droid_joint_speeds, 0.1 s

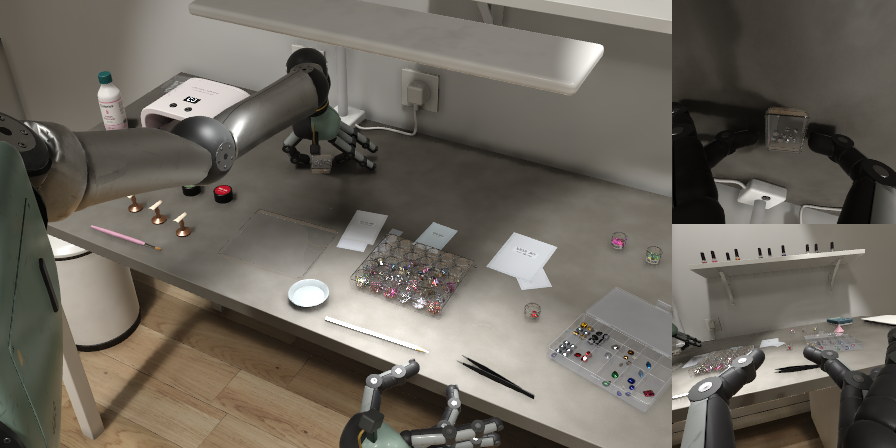R joints 23 23 -83 99 47 -1 119, 528 98 95, 81 56 18, 58 -81 -6, 42, tips 0 -30 145, 23 102 129, 0 29 146, -23 99 132. L joints 52 36 30 30 32 -75 -97, 546 774 10, 11 20 -97, -95 32 -4, 48, tips 0 33 129, 23 -100 132, 0 -32 131, -23 -102 129. Torso joints 654. Camera 283 -529 860, 17 78 -60, 97 -24 -4

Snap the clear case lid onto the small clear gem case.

[0.00, 0.00, 0.00, 0.00, 0.00, 0.00, 0.00, 0.67, 0.000, 0.000, 0.000, 0.000, 0.000, 0.000, 0.000, 0.000, 0.000, 0.000, 0.000, 0.000, -0.01, -0.01, -0.02, 0.05, 0.03, -0.04, -0.01, 0.62, 0.000, 0.000, 0.000, 0.000, 0.000, 0.000, 0.000, 0.000, 0.000, 0.000, 0.000, 0.000, 0.001]
